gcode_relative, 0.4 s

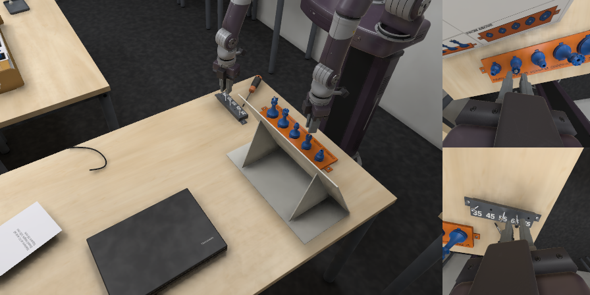R 504 -149 80, -1 0 -100, 42 -91 0, 17. L 386 217 112, 0 0 -100, -43 -90 0, 18. Base. Camera 1100 761 942, -36 -56 -75, -85 53 0

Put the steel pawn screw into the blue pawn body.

T1 G91 G1 X0.1 Y0.5 Z8.6 A0.0 B0.0 C0.0 S0.0
T2 G91 G1 X3.6 Y-8.4 Z-0.9
